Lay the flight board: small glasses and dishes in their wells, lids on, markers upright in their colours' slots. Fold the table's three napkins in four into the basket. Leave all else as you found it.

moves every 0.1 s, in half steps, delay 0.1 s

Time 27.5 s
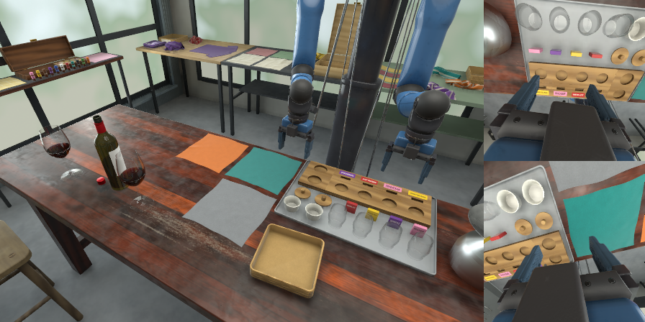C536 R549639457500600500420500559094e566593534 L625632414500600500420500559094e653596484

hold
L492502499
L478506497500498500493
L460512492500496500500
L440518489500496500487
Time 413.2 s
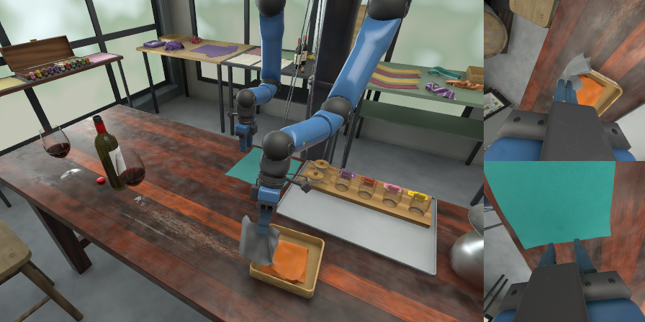C536 R506662498500600500448500415038e537617571 L516641365484592463517539590003e577594447

L527504443489516496500
L526504444490516497500
L524502445493514498500
L522502456493510498500
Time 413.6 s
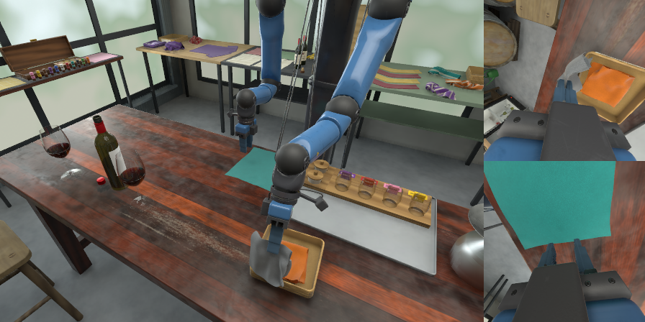C536 R506662498500600500448500415038e537617571 L521642352482589459529545585003e579591441

L516502468493508498500
L508502484
hold
hold
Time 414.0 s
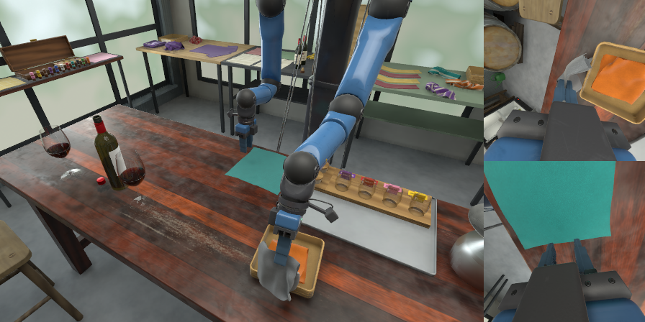C536 R506662498500600500448500415038e537617571 L524643346482588457534547582003e580588437

L501498502
hold
hold
hold
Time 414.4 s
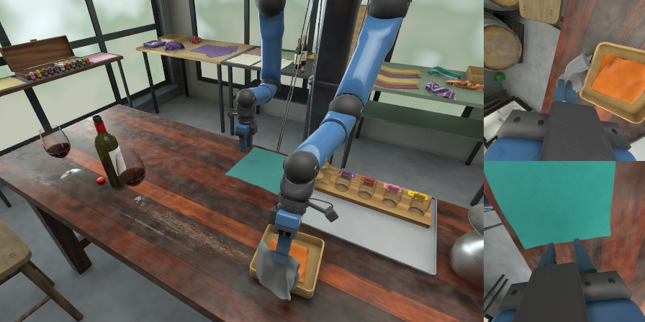C536 R506662498500600500448500415038e537617571 L524642346482588457534547582003e580588437

hold
hold
hold
hold
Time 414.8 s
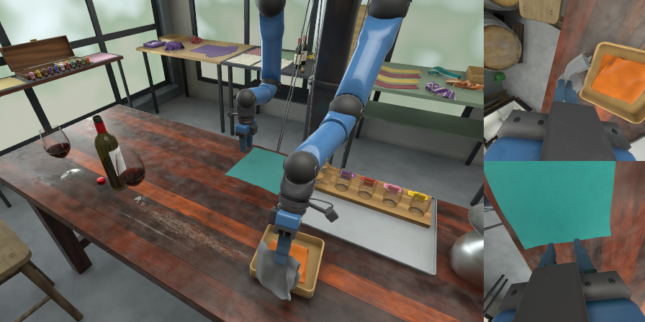C536 R506662498500600500448500415038e537617571 L524642346482588457534547582003e580588437

hold
L500510503498502501500
L502520506495502504500
L506528511492500503500
L506532515492500503500
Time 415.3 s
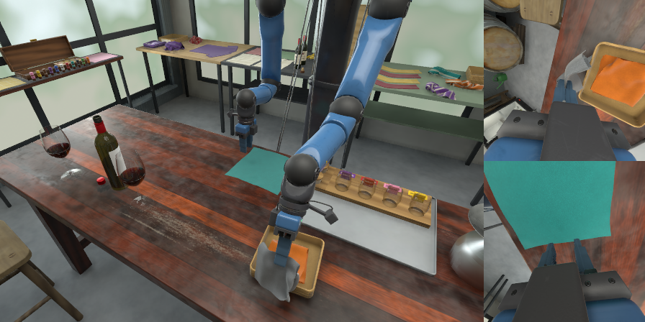C536 R506662498500600500448500415038e537617571 L525645347480587455534549580003e581590439

L507532517492500503500
L509528518492500503500
L508524521494500502500
L509522523496500501500
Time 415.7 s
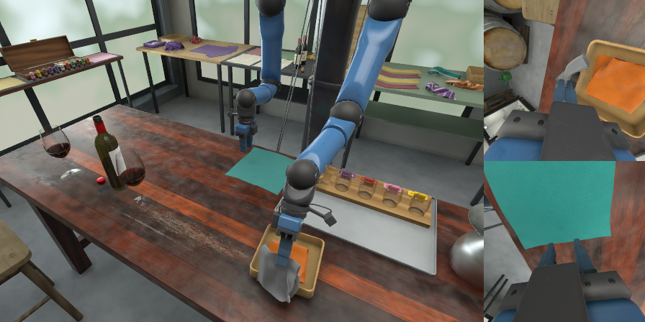C536 R506662498500600500448500415038e537617571 L526652351478584450533554578003e584596445

L511520524497500502500
L511518524497500502500
L512516526496500501500
L512516526496500501500
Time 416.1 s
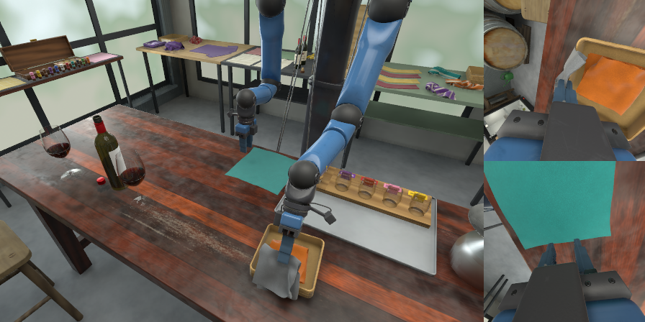C536 R506662498500600500448500415038e537617571 L529657356477582448532557576003e588602451

L511518524496500501500
L511516524495500504500
L511514524495500504500
L511514524496500501500
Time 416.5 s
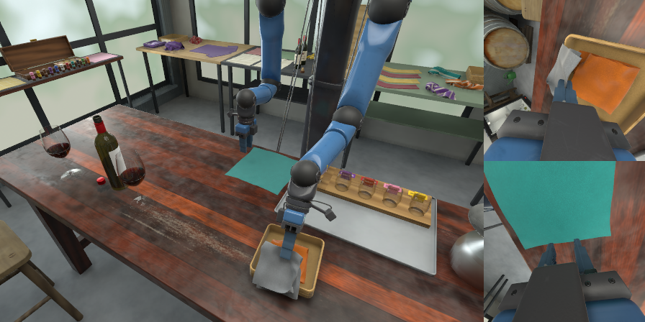C536 R506662498500600500448500415038e537617571 L531660362476580445531560574003e592607457

L511512524496500501500
L509512523497500502500
L509514523497500502500
L511514522496500501500
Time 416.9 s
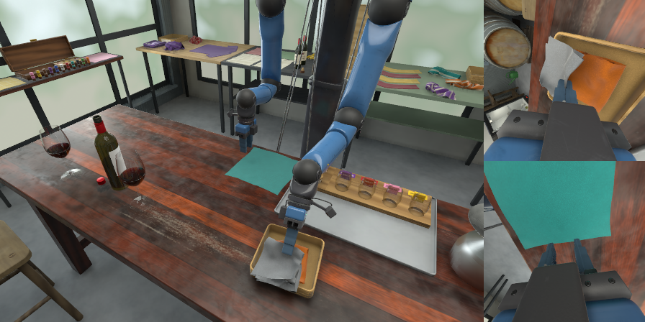C536 R506662498500600500448500415038e537617571 L533663367475578443530562572003e595610463

L511514522496500501500
L510512520497500502500
L507512517
L506512515498500501500
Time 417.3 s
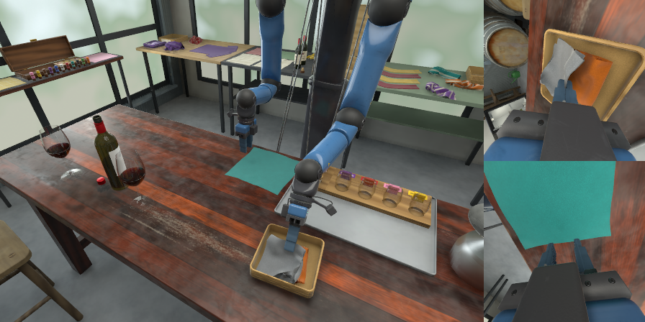C536 R506662498500600500448500415038e537617571 L535666371474577441529564571003e599613469

L506512515497500500500
L507514517497500500500
L507514517
L506512515497500502500
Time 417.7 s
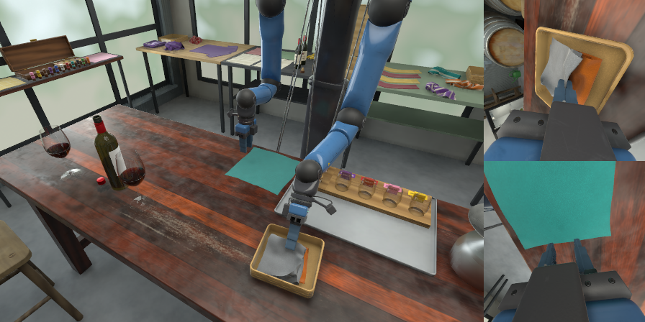C536 R506662498500600500448500415038e537617571 L537669375474576440529565570003e601614472

L505512514
L505510514
L503506508
hold
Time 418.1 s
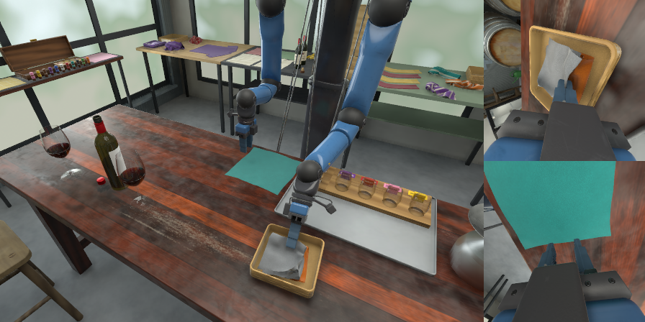C536 R506662498500600500448500415038e537617571 L538672378474575439528567569003e603615475

hold
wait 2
L499496498500500500510
L499494496500500500514
L498494494
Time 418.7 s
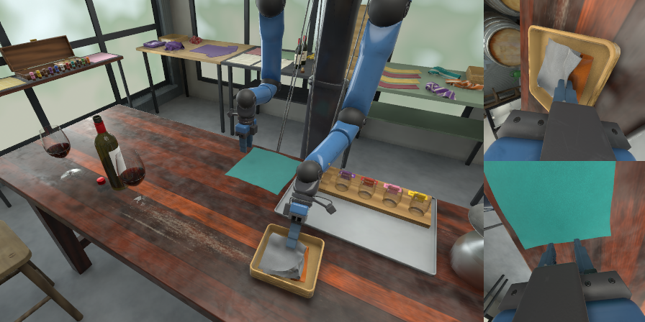C536 R506662498500600500448500415038e537617571 L538672378474575439528567569003e603615475

L498494494500500500521
L498494494
L498494497
L499496498
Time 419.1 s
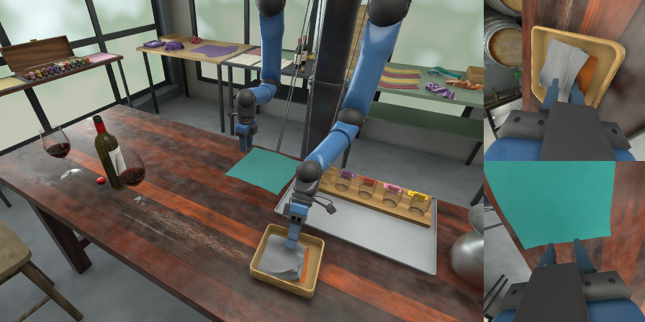C536 R506662498500600500448500415038e537617571 L537671376474575439529566569024e602615474

L499498498
hold
L501498502
L502492506
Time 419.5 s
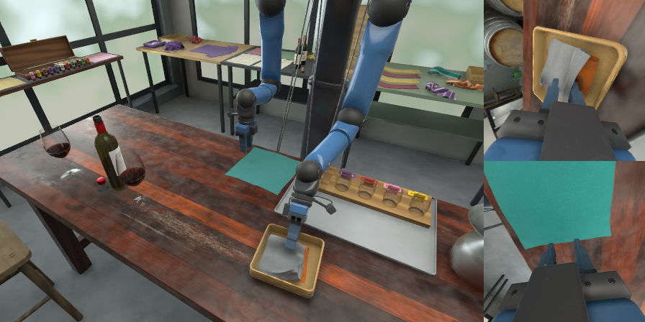C536 R506662498500600500448500415038e537617571 L537670376474575439528567569024e602615474

L504486512
L506482515
L507480517
L507480517
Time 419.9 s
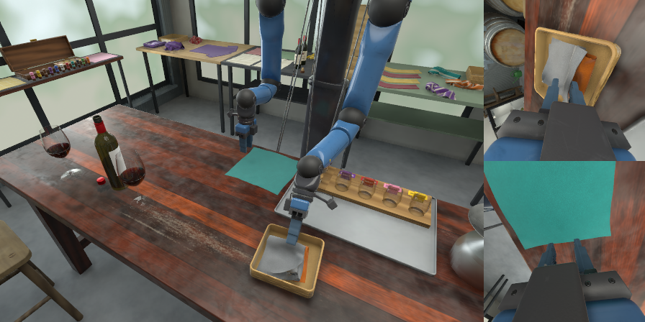C536 R506662498500600500448500415038e537617571 L538667379474575439528567569024e604615476

L507482517
L506482518
L504480519500502500503
L503480530506502495500
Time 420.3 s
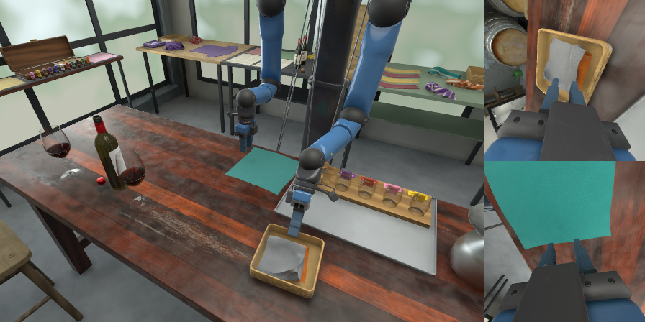C536 R506662498500600500448500415038e537617571 L540663383474575439529567569024e606616479

L502478543516502491507
L501474552520504490500
L499472560522504489508
L499474563522504486500
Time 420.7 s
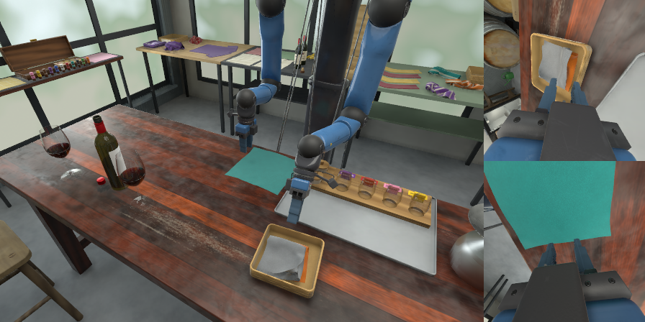C536 R506662498500600500448500415038e537617571 L540657393477583448534556575035e607617482

L499476566524504485503
L498480568523504488500
L498486571522504489500
L499492576518504491500
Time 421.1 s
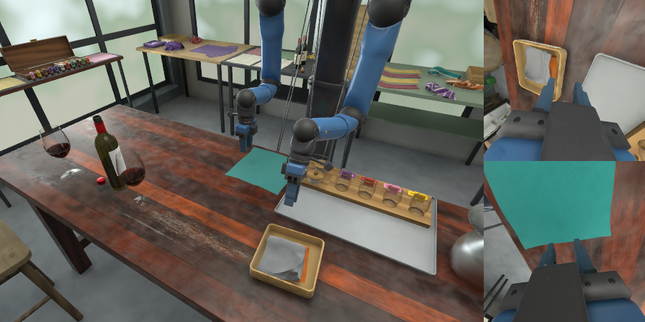C536 R506662498500600500448500415038e537617571 L540653407484592463541540582038e606617482

L498498581517504493500
L499504583514504492500
L499508583512502493500
L499508583514502495500
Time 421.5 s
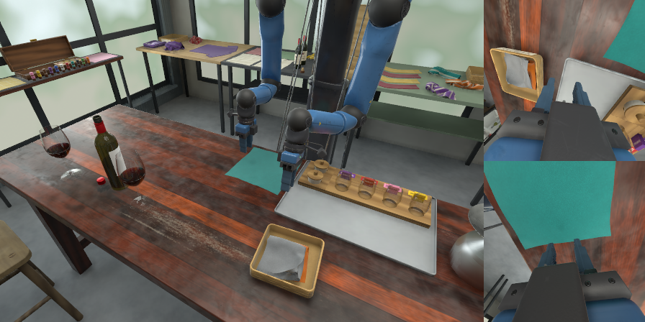C536 R506662498500600500448500415038e537617571 L539652425489596474545528585038e607617485

L499508583515504494500
L497510584514504492500
L497510584512504493500
L499510583514502495500
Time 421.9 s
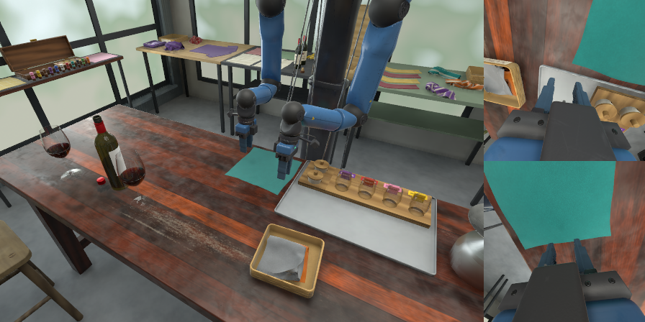C536 R506662498500600500448500415038e537617571 L539654444493598484548517586038e610618489

L499510580514502495500
L503514572512504493500
L505518564511502494500
R503504498 L505522554509502498500
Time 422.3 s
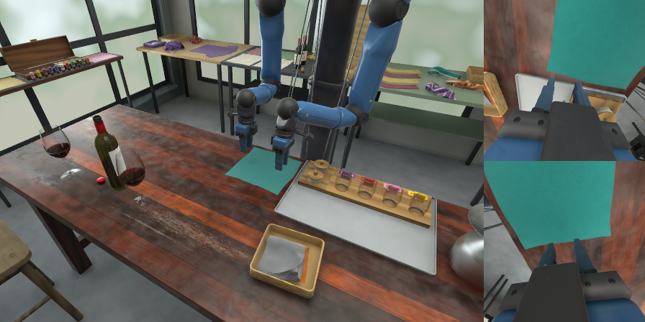C536 R506662498500600500448500415038e537617571 L539657460497600493551508586038e613618492

R508510494 L507524550507502500500
R511512494 L509528546508502497500
R511510494 L509528543
R511510494 L507524537504502499500
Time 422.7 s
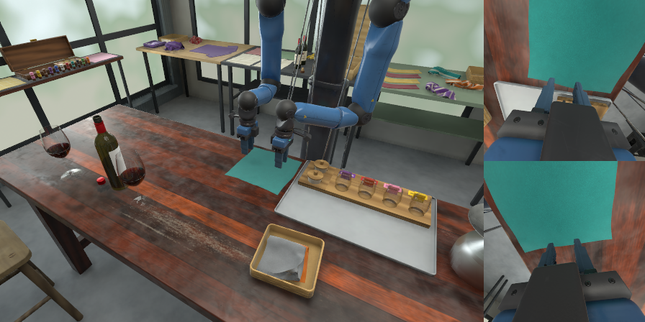C536 R508664497500600500448500415038e537617571 L541663471499600498552502585038e617618493

R508510494 L506518528504500499500
R505506496 L502508513503500498500
L501502504
L500500500
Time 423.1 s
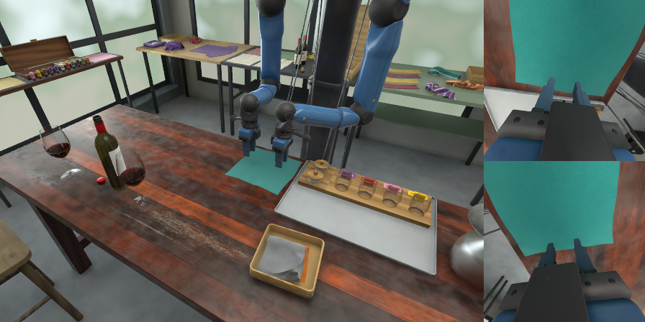C536 R509666496500600500448500415038e536617571 L542666476500600500552500585038e619618494

hold
R500500500
R500510503 L504508499
R498520504 L510520497
R496532505 L515530497500498500500
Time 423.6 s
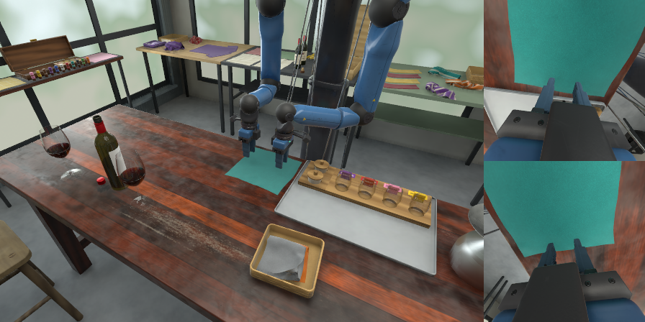C536 R509668497500600500448500415038e536617571 L542668476500600500552500585038e619618494

R496538505 L516536495
R498532504500498500500 L513532498
R498522501 L509524498
R500516500 L504518499
